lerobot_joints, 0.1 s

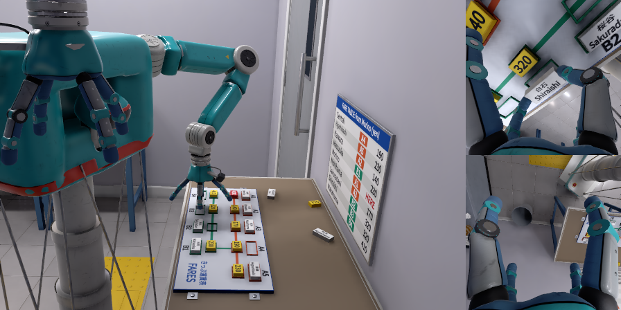R joints 93 86 -62 113 -64 104 156, 366 -329 1281, 0 -1 -100, 23 97 -1, 126, tips 0 -73 123, 72 0 123, 0 72 123, -72 0 123. L joints 65 69 -122 138 -146 55 36, 198 317 866, 1 0 -100, 42 -91 0, 55, tips 0 33 123, 90 0 113, 0 -35 123, -90 0 114. Torso joints 568. Base. Camera 717 -666 1435, -36 86 -35, 92 40 3
{"right_j1.pos": 92.7, "right_j2.pos": 86.1, "right_j3.pos": -61.6, "right_j4.pos": 113.4, "right_j5.pos": -64.1, "right_j6.pos": 104.3, "right_j7.pos": 155.7, "right_grip.pos": 100, "right_thumb_x.pos": 0.0, "right_thumb_y.pos": -72.6, "right_thumb_z.pos": 123.2, "right_index_x.pos": 72.4, "right_index_y.pos": 0.0, "right_index_z.pos": 123.3, "right_middle_x.pos": 0.0, "right_middle_y.pos": 72.4, "right_middle_z.pos": 123.3, "right_ring_x.pos": -72.4, "right_ring_y.pos": 0.0, "right_ring_z.pos": 123.3, "left_j1.pos": 65.1, "left_j2.pos": 69.4, "left_j3.pos": -122.2, "left_j4.pos": 138.2, "left_j5.pos": -145.7, "left_j6.pos": 55.2, "left_j7.pos": 36.3, "left_grip.pos": 43, "left_thumb_x.pos": 0.0, "left_thumb_y.pos": 33.3, "left_thumb_z.pos": 123.3, "left_index_x.pos": 89.6, "left_index_y.pos": 0.0, "left_index_z.pos": 113.3, "left_middle_x.pos": 0.0, "left_middle_y.pos": -34.9, "left_middle_z.pos": 123.2, "left_ring_x.pos": -89.8, "left_ring_y.pos": 0.0, "left_ring_z.pos": 113.6, "t1.pos": 568.1, "forward.pos": 0.0, "left.pos": 0.0, "turn_left.pos": 0.0}

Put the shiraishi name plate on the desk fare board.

{"right_j1.pos": 92.7, "right_j2.pos": 86.1, "right_j3.pos": -61.6, "right_j4.pos": 113.3, "right_j5.pos": -64.1, "right_j6.pos": 104.3, "right_j7.pos": 155.7, "right_grip.pos": 100, "right_thumb_x.pos": 0.0, "right_thumb_y.pos": -72.5, "right_thumb_z.pos": 123.2, "right_index_x.pos": 72.3, "right_index_y.pos": 0.0, "right_index_z.pos": 123.3, "right_middle_x.pos": 0.0, "right_middle_y.pos": 72.3, "right_middle_z.pos": 123.3, "right_ring_x.pos": -72.3, "right_ring_y.pos": 0.0, "right_ring_z.pos": 123.3, "left_j1.pos": 65.0, "left_j2.pos": 69.1, "left_j3.pos": -122.0, "left_j4.pos": 138.0, "left_j5.pos": -145.5, "left_j6.pos": 55.2, "left_j7.pos": 36.4, "left_grip.pos": 32, "left_thumb_x.pos": 0.0, "left_thumb_y.pos": 30.0, "left_thumb_z.pos": 122.7, "left_index_x.pos": 89.7, "left_index_y.pos": 0.0, "left_index_z.pos": 113.2, "left_middle_x.pos": 0.0, "left_middle_y.pos": -30.1, "left_middle_z.pos": 122.5, "left_ring_x.pos": -89.9, "left_ring_y.pos": 0.0, "left_ring_z.pos": 113.5, "t1.pos": 568.1, "forward.pos": 0.0, "left.pos": 0.0, "turn_left.pos": 0.0}
